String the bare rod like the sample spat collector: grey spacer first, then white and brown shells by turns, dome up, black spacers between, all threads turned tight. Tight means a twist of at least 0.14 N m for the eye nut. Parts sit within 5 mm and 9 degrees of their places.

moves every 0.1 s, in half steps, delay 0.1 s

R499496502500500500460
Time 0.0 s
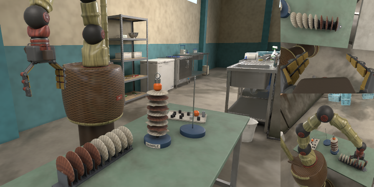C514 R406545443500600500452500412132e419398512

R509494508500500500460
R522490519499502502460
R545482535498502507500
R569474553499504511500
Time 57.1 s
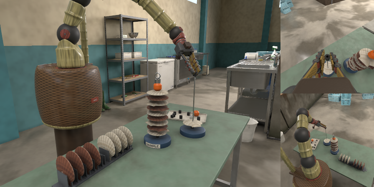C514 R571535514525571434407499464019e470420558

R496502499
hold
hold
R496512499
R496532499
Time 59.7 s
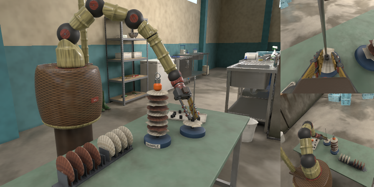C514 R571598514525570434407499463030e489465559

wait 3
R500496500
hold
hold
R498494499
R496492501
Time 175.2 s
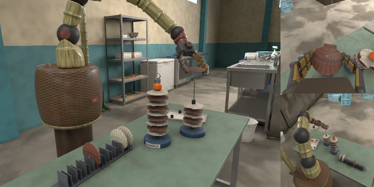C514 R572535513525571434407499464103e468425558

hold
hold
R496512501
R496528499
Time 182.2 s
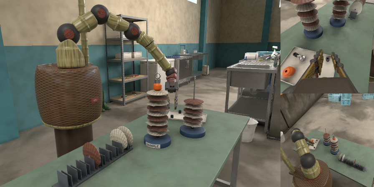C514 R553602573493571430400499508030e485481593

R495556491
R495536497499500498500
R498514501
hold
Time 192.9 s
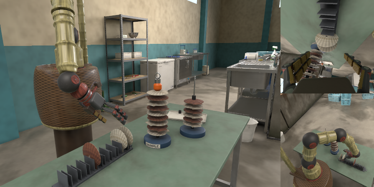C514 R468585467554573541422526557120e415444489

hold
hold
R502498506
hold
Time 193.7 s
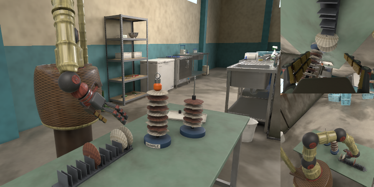C514 R469585467554573541422526557120e415444489

R503526497500500500496
R510552493
R516572489
R518580491
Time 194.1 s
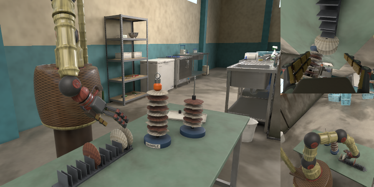C514 R470591466554573542422525557121e416449486

R516574491
R510554493
R505532496
R502512499
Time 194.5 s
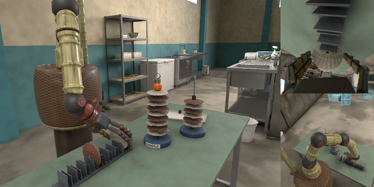C514 R473606464554573542421525557116e419463481

hold
hold
R499496502500500500478
hold
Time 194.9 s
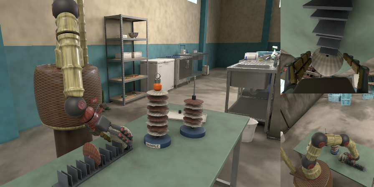C514 R473608464554573541422525557116e420465480

hold
hold
hold
hold
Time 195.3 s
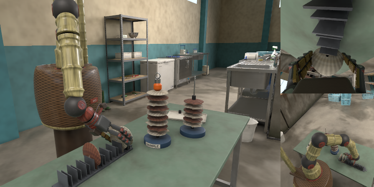C514 R473608464554573542422525557104e420465480

hold
hold
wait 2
R501482502
R501462502
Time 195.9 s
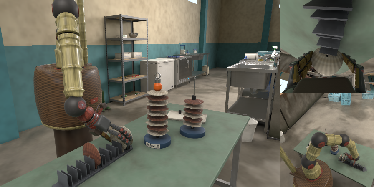C514 R473608464554573542422525557103e420465480

R500428500e491450528
R499402502
R500382500
R501380504
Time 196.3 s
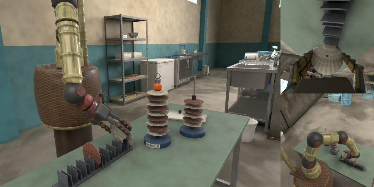C514 R473593463554574541422526557103e418455485

R505380503498498501500
R512380505494496502500
R523382508487492504500
R533386513481490506500
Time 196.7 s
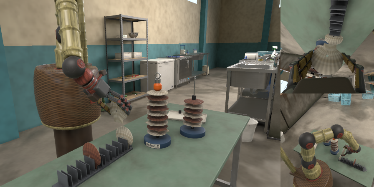C514 R475570464553576539421527555103e416436494

R544392516473486508500e508420583
R551400518467486509500e510430591
R558404521465484510500
R560406520465484510500
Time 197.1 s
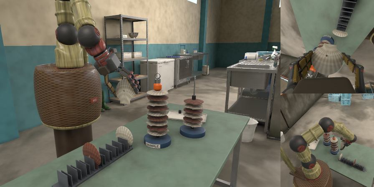C514 R484549467545585526415532542103e416418512

R561408522467484509500
R562408521467484508500
R566414525465484508500
R569418528465486510500
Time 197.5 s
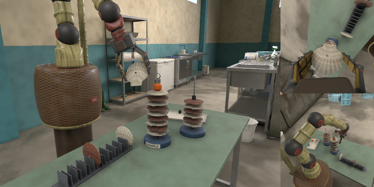C514 R499529472536593506409534521103e416404531

R572424533465486510500
R577428534465484510500
R579440535465484508500
R582450539465486508500e529498527
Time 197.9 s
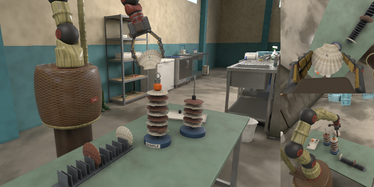C514 R515515479530594486405530503103e418398540

R581468543465486508500
R582484545465484508500
R582502547465484508500
R583518549465484508500
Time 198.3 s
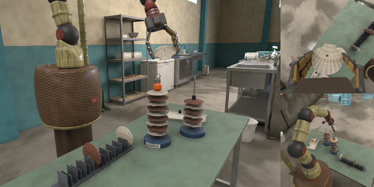C514 R530511487526591468404524489103e424399544

R577534549465484510500
R570548546465484510500
R563560544463486509500
R558570543465486508500
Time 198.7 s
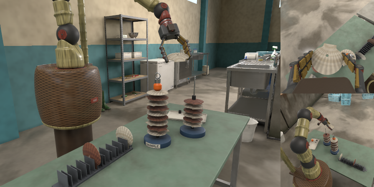C514 R547519497524583449404512474103e438408548

R565568546469486507500
R572558546476488505500
R573540543484492503500
R567524537492494502500
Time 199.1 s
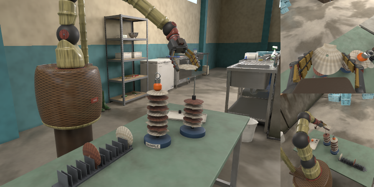C514 R561532508525572435406501465103e454422554

R549510525
R527502515
R510498505
R504496501
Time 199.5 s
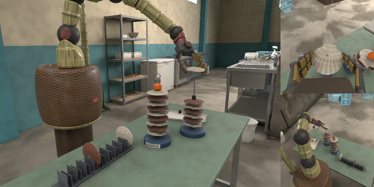C514 R571535513525571434407499464103e463429558

hold
hold
hold
hold
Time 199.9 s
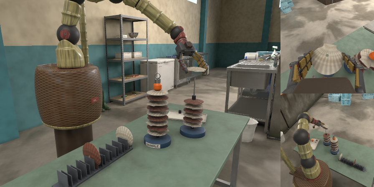C514 R572535513526571434407500463103e464430558

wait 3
R493496498
R493494498498502501500
R495494497
hold
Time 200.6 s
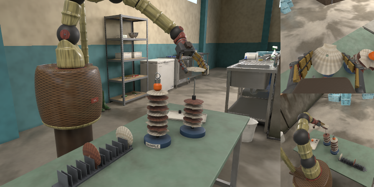C514 R572534513525571434407499464103e464430558

hold
R496512499
R496530499
R496544499
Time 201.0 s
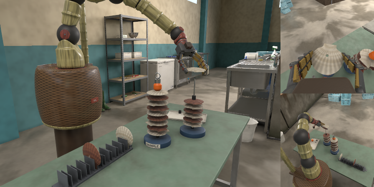C514 R572536513524571434407499464103e465430558

R498544499
R496536499
R494524500
R496508499
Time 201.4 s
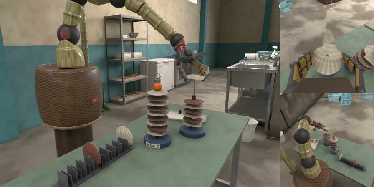C514 R572545513524570433407499464103e468436558

hold
hold
hold
R498510499
R496530499
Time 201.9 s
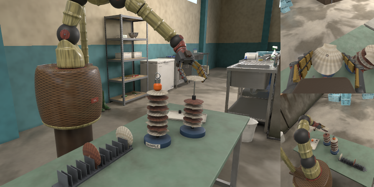C514 R572546513525570433407499464103e468437558

R496562499
R498582501
R496588501
R496576501
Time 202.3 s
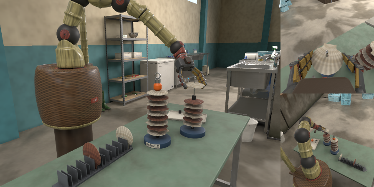C514 R572558513524571433406499465103e472444558

R494552500501498498500
R494532500501498498514
R496510499
R496502499
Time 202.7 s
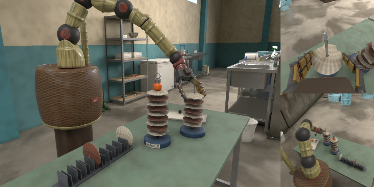C514 R572571513525570434407500464103e475453558

hold
hold
hold
hold
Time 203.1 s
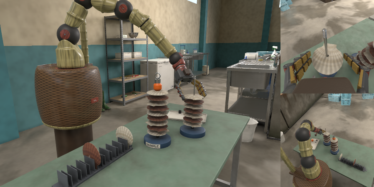C514 R572571513525570434407500464118e475453558

hold
R493488512
R486476529
R477458557
R469450578
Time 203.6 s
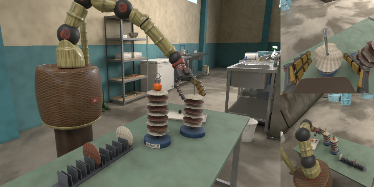C514 R571570515526571434407500464118e474451559

R477460586500496500500
R489482584501490502460
R515522575501482502460
R537554569501474502460
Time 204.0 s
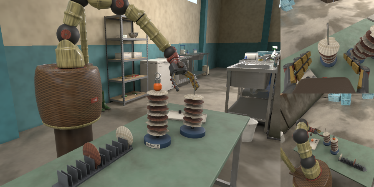C514 R566563532528570435408500461118e469445567

R549578561500470500500
R553582562501466498500
R553582562501466498460
R551580562502466499460
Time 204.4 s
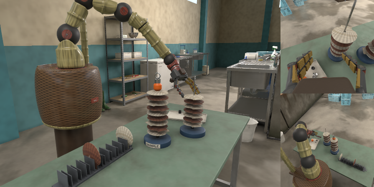C514 R576577545539571441417499444105e473455572

R553578560502466499460
R549574554501468498460
R537558541501474498460
R523536529501482498461
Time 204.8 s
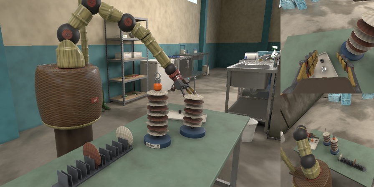C514 R587594558551571451432498427069e478470576

R511512516
R502502506
hold
hold
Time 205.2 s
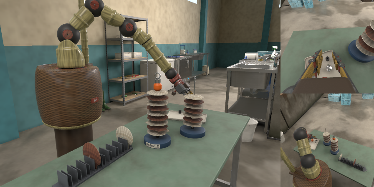C514 R590599562555570455437499422030e479476576

hold
hold
hold
R498494499
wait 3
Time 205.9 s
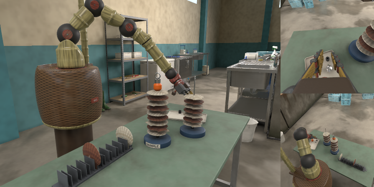C514 R591599562555571455437499422030e479476576

R503512495
R505530490
R509554487
R509564489
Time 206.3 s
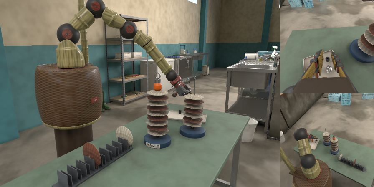C514 R592604561555571455437499422030e480479576

R504554493
R499534496
R498510499
hold
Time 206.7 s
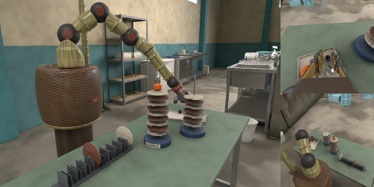C514 R593614560555571455437499422030e482490575

R496496499
R496498499500498500479
hold
hold
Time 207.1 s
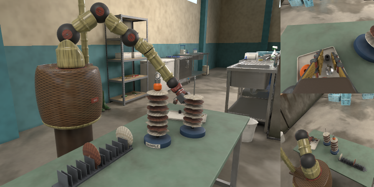C514 R593615560555571456438499422030e482490575

R498494499
hold
hold
hold
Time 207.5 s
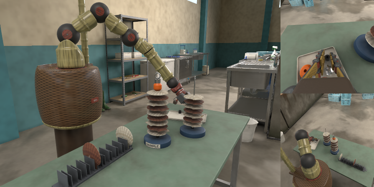C514 R593614559555571456438499421019e482490575

hold
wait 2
R498480499
R498460499
R498428499500502500500
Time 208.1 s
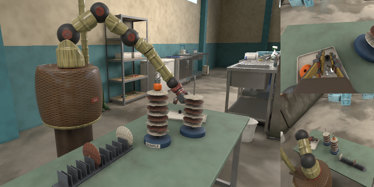C514 R593614559555570456438499421018e482489575

R494406493500504500500
R489390484500508500500
R483388472500514500500
R478390461501520502500
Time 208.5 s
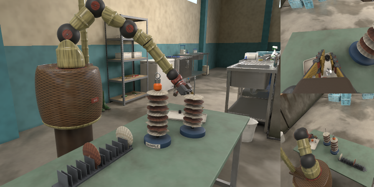C514 R592594558554570454436500423018e479471574

R476392453501522502500
R475394451498524501500
R475394451498524501500
R473394452498524501500
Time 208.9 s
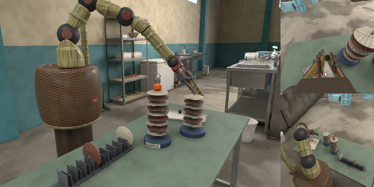C514 R588576550548571448427500432018e476458572

R473392452501524502500
R473394452501524502500
R475392451500524500500
R473394450498524501500
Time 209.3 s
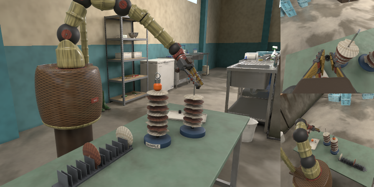C514 R584555540539571441417500444018e472444568

R473396450498524501500
R469406444499522502500
R466422435501520502500
R463454430500514500500
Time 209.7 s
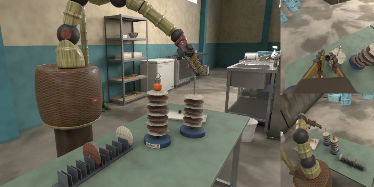C514 R579535530530571436409500458018e467433565

R464480433
R470498448498504501500
R480502466
R489502482
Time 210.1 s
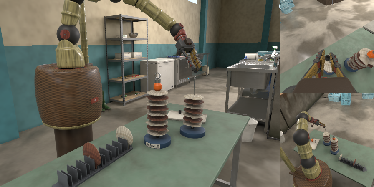C514 R572530517526571434407500464018e463428559

R493500492
R494496495
hold
hold
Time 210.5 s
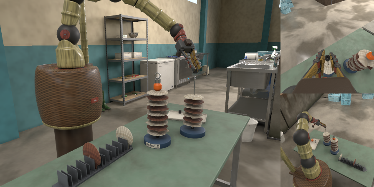C514 R571531514525571434407499464018e463428558

hold
hold
R498502499501500498500
R497506497503500495500
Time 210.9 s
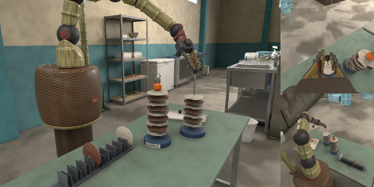C514 R571531514525571434407499464018e463428558

R497512497
R497512497501500496500
R496514499
R496512499
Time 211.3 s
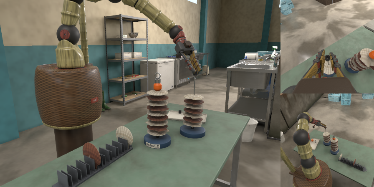C514 R572534514527571434407502464018e463429558

hold
hold
hold
hold
R496510499
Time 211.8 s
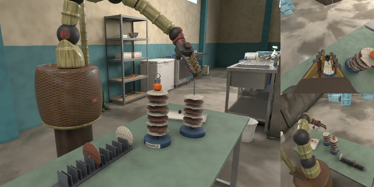C514 R571536514527570434407503464018e463430558

R496530499
R496562499
R498580499
R496586499500498500500
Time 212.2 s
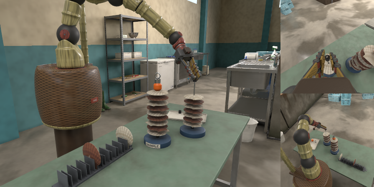C514 R571547514527571434407502465018e467437558

R496574499
R496550499
R494532500502500499512
R496512499
